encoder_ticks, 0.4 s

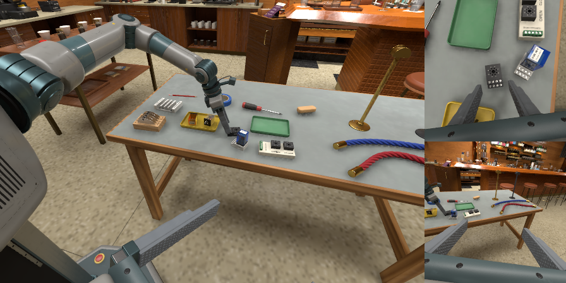R joints 48 31 -26 139 -124 77 25, 563 -46 314, 59 73 -34, 77 -64 -3, 128. L joints -38 96 20 110 -104 54 36, 527 580 46, 34 4 -94, 12 -99 0, 62. Torso joints 657. Camera 526 -152 563, -7 77 -64, 100 8 -1
2590,2405,1752,3634,634,2923,2332,128,1613,3144,2280,3297,868,2666,2457,62,657

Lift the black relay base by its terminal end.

2590,2405,1752,3635,634,2923,2333,128,1537,3198,2270,3268,868,2574,2485,62,657
